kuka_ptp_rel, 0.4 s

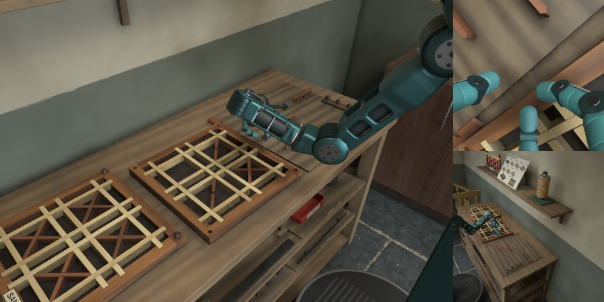R joints -24 26 87 -67 -107 -108, 521 33 84, 10 -37 -92, -26 89 -38, 34, tips 0 -41 153, 15 9 153, -15 9 153. Torso joints 656. Base. Camera -98 803 745, 57 -56 -60, -70 -71 0

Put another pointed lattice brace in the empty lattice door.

PTP_REL {A1 11.95, A2 2.16, A3 -4.37, A4 2.01, A5 4.00, A6 1.21}
GRIP(33.4)
